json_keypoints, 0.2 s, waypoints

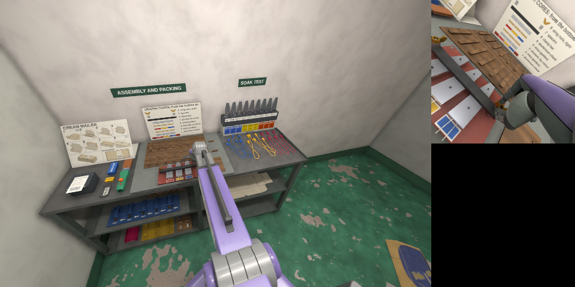R 661 -255 886, 0 0 -100, 96 -29 0, 0, tips 16 36 122, 16 61 122, 7 33 78, -8 30 70, -17 31 62. Base. Camera 21 113 1618, 59 -52 -62, -66 -75 0
{"arm": {"points": [661.4, -255.3, 1005.7, 651.6, -252.1, 885.8, 670.7, -257.9, 885.7], "thumb": [15.6, 35.5, 121.6], "index": [15.9, 61.4, 122.1], "middle": [6.7, 33.4, 77.7], "ring": [-8.3, 30.2, 70.1], "little": [-17.5, 31.2, 62.4]}, "base": [0.0, 0.0, 0.000]}

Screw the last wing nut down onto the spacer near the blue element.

{"arm": {"points": [662.6, -256.5, 1005.7, 654.4, -250.5, 885.7, 670.9, -262.1, 885.7], "thumb": [15.4, 39.5, 120.8], "index": [16.0, 58.5, 121.9], "middle": [6.7, 33.4, 77.9], "ring": [-8.4, 30.2, 68.9], "little": [-16.7, 31.5, 63.3]}, "base": [-0.1, 0.7, 0.000]}
